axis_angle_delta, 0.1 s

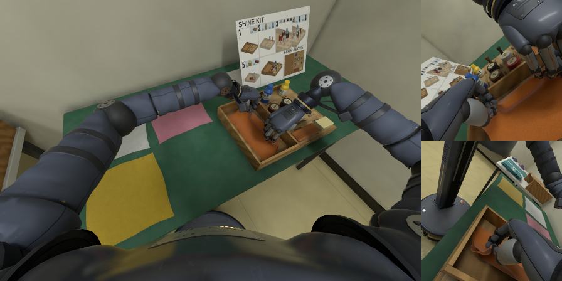R 414 -259 58, -1 2 -100, -40 92 2, 0, tips 9 53 118, 21 53 124, 3 61 126, -13 52 122, -28 53 109. L 563 -193 58, 9 -20 -98, -39 89 -22, 0, tips 16 -45 122, 20 -58 126, 4 -56 125, -12 -51 122, -27 -54 109. Base. Head -3 57. Camera 120 -4 525, 54 -3 -84, -5 -100 0

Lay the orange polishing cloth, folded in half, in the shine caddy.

right position: 0.4 -0.6 -1.2; rotation: -0.40 -0.64 -0.66 0.1; thumb: 1.2 2.5 -1.6; index: -0.2 -1.9 -1.0; middle: 0.2 -1.6 -0.7; ring: 0.0 0.0 -0.1; little: 0.0 0.0 0.0
left position: 0.3 -0.7 -1.3; rotation: -0.87 -0.49 0.02 1.0; thumb: 0.3 -1.9 -0.9; index: 0.0 1.6 -0.6; middle: 0.0 0.6 -0.3; ring: 0.0 0.0 0.0; little: 0.0 0.0 0.0
base: 0.0 0.0 0.0
head: -0.1 -0.1
